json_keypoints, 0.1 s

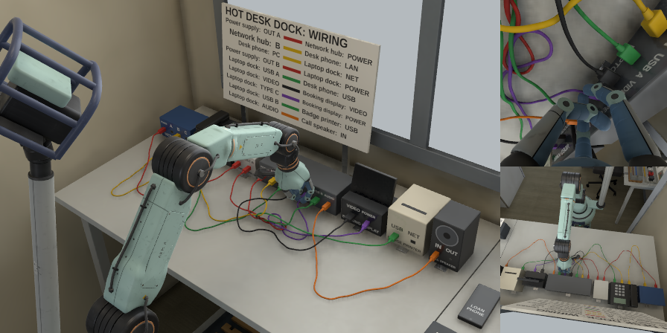R 617 1 41, 28 0 -96, 96 1 28, 15, tips 0 28 102, 8 3 147, -9 4 147. Base. Camera -504 -883 1179, 59 56 -58, 65 -76 -7
{"arm": {"points": [583.8, 1.6, 156.1, 600.1, 1.0, 36.0, 633.4, 1.3, 45.5], "thumb": [0.0, 28.2, 102.5], "index": [7.6, 3.2, 147.1], "middle": [-8.7, 4.0, 147.0]}, "base": [0.0, 0.0, 0.000]}

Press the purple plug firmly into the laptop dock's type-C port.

{"arm": {"points": [587.1, 1.1, 155.5, 604.5, 0.5, 35.6, 637.1, 0.7, 45.1], "thumb": [0.0, 28.1, 101.8], "index": [6.3, 3.3, 144.6], "middle": [-8.6, 4.2, 145.4]}, "base": [0.1, 0.0, 0.000]}
